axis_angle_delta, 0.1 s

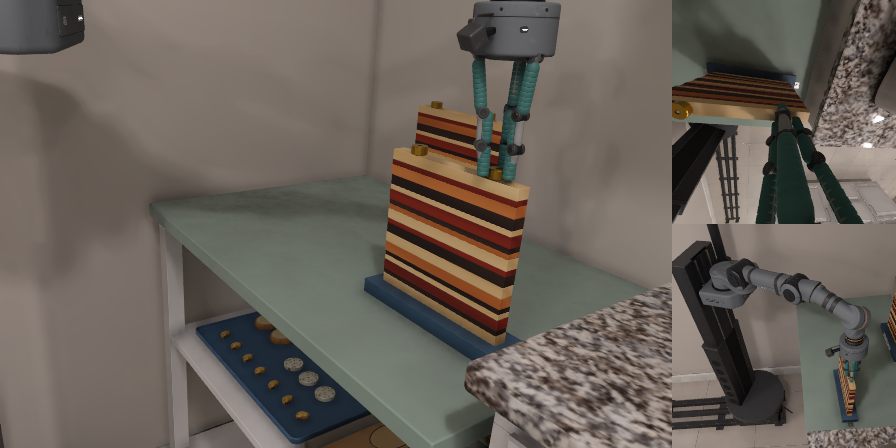R 702 -246 264, 3 -3 -100, 96 -29 3, 23. Base. Camera 312 -924 442, 24 91 -34, 97 -23 5

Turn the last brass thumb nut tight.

position: 0.0 0.1 -0.1; rotation: 0.04 -0.03 -1.00 27.3; gripper: 2.2
base: 0.0 0.0 0.0
